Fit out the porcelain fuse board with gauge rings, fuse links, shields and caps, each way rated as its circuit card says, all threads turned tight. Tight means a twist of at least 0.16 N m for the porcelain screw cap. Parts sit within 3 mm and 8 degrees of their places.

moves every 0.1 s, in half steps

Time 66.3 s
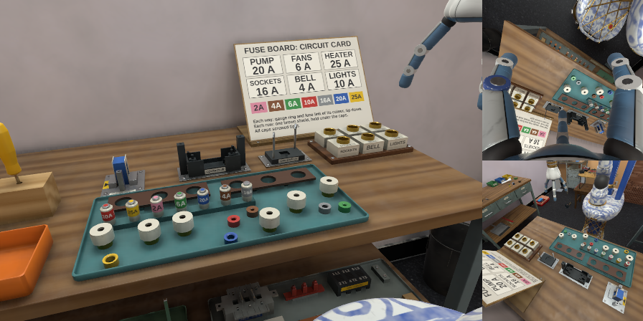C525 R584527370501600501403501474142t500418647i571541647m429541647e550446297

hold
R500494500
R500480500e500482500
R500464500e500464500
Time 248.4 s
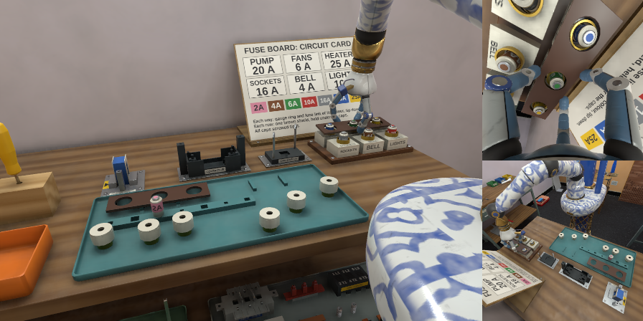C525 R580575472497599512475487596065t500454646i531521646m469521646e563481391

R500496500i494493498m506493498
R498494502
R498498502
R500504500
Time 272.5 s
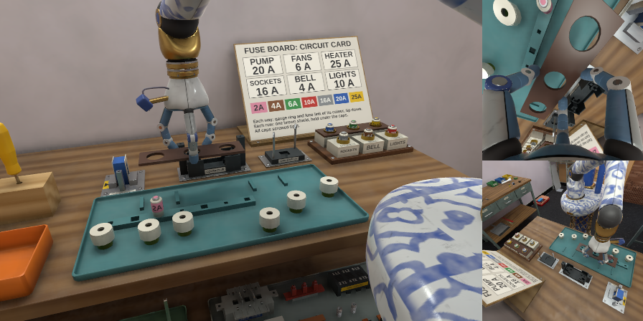C525 R476563408500600500476499597067t500453647i533520646m467520646e516469343

R605480546e533464519
R605490546e534468525
R607496548e533474529
R607498548500498500500e534480533
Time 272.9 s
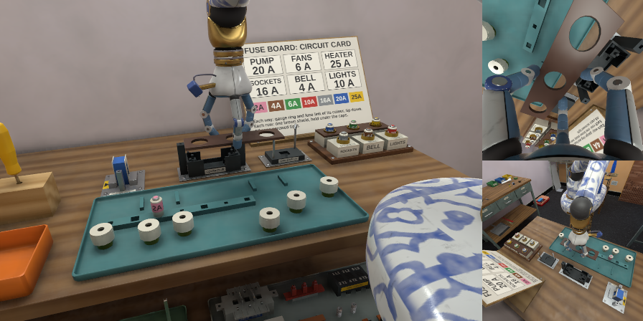C525 R498560417500600500476500597067t500453647i533520646m467520646e523462348

R605498548
R605498546502500500500
R605498546504500499500
R607500546506500501500
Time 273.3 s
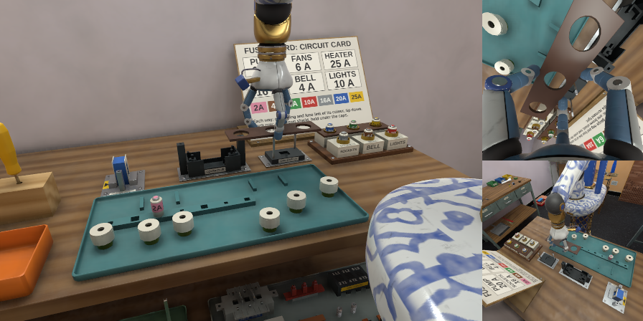C525 R520560427500600501475498597067t500453647i533520646m467520646e531458355

R605500548506500501500e538490532
R605498548506500501500e537494535
R605498548506500501500e539496536
R605498546507500503500e543498537
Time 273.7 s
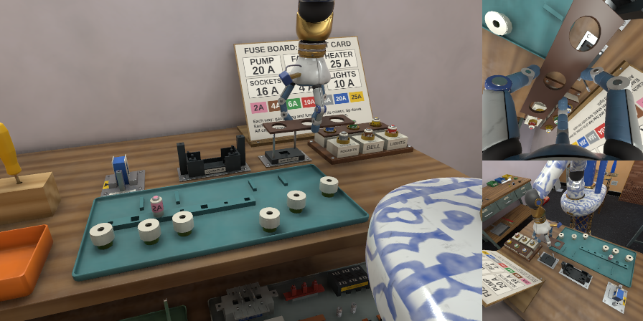C525 R542560437499600506475494597067t500453647i533520646m467520646e540456362

R605500546507500503500
R605500546506500501500
R607502546506500501500
R605510546506502501500
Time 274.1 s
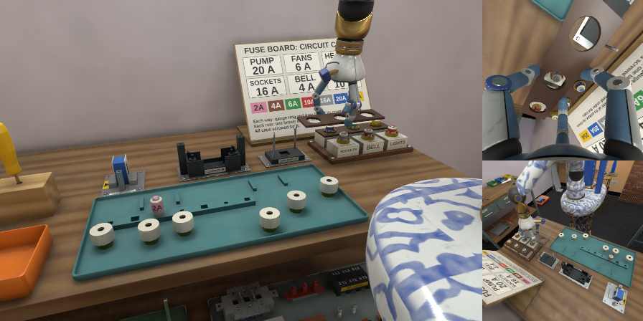C525 R565560446497599510475490596067t500453647i533520646m467520646e550457371

R600522545506502501500
R585540538504500501500
R566554530
R537552518502500500500e517536531
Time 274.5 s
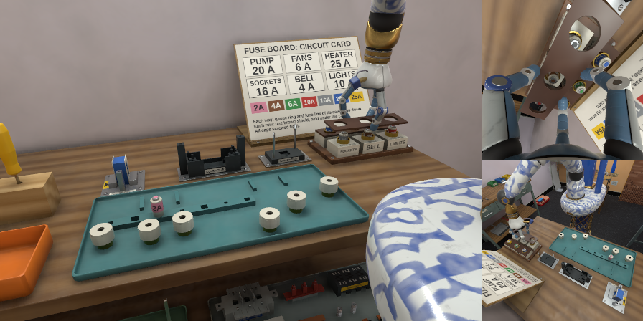C525 R583568454497599512476488596067t500453647i533520646m467519646e561463381

R514540507e502524518
R502522500e497512507
R500512498
hold
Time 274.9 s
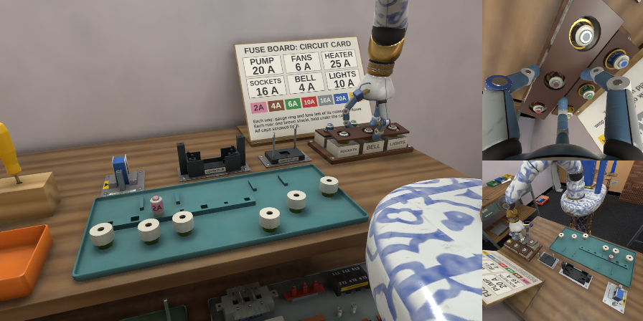C525 R585574455497599512476487596067t500453647i533520646m467519646e561467383

hold
hold
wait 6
R500500500500498500500
R502502500
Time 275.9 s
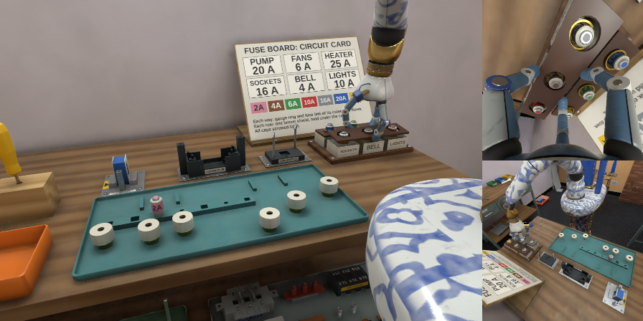C525 R585574455497599513475487596067t500453647i533520646m467519646e561467383

R502504500
R502506500
R500506502
hold
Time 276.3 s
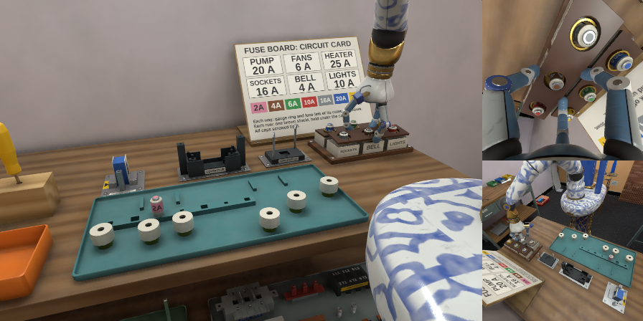C525 R585576455497599512475487596067t500453647i533520646m467519646e561468384

R498502502496500499500
R500504502491500498500
R500508502489500496500
R500508502489500496500
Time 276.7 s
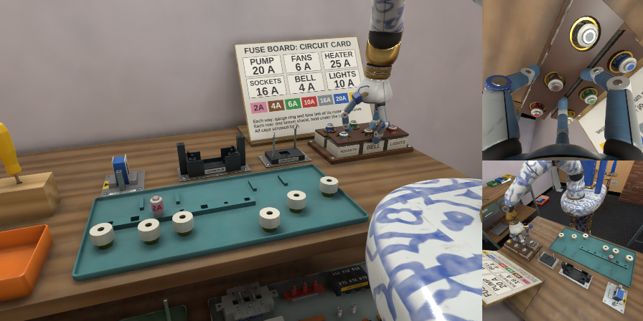C525 R585577455498600507475492596067t500453647i533520646m467519646e561471386

R500508500489500496500
R502508500489500496500
hold
hold
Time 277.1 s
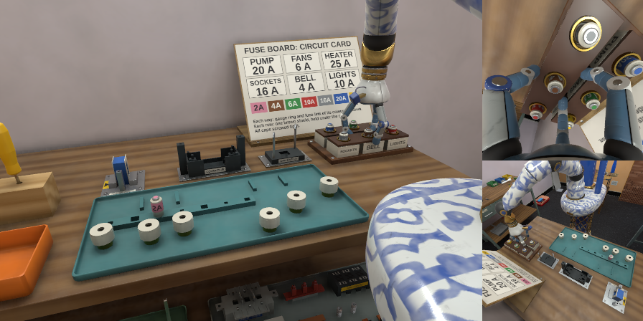C525 R585578455501600500474500597067t500453647i533520646m467520646e561475388

hold
R502502498t500506499i499495499m501496499
R501502496t500499500i500499500m500499500
Ri501500500m499500500
R501500496498500500500t500498500i501500500m498500500
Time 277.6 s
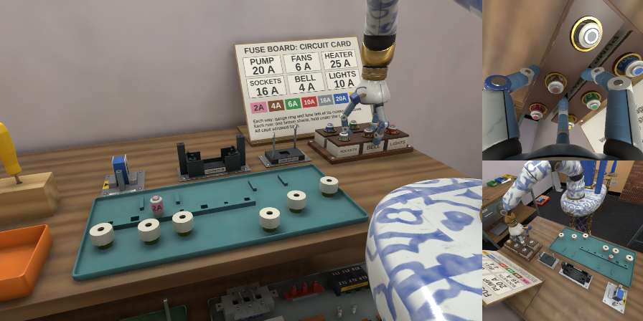C525 R585578455501600501474499597068t500452647i533521646m467521646e561475388

Rt500498500i502500500m497500500
Rt500497500i503500500m497500500
Rt500497500i510503500m491503500
Rt500499500i512503500m489503501
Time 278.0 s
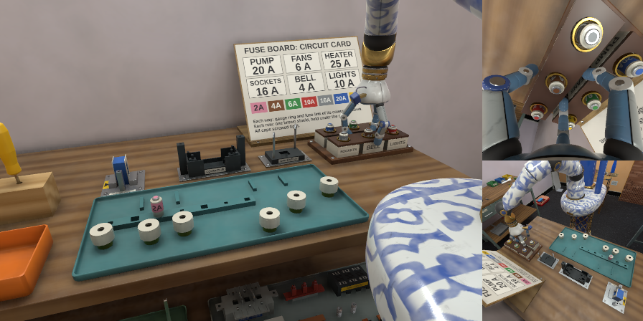C525 R585578455500600500474500597075t500449647i536524646m464523646e561475388

Rt500501500i512502500m489503501
Rt500502500i508501500m491502500
R500496500m494501500
R500478500500496500500i498500500
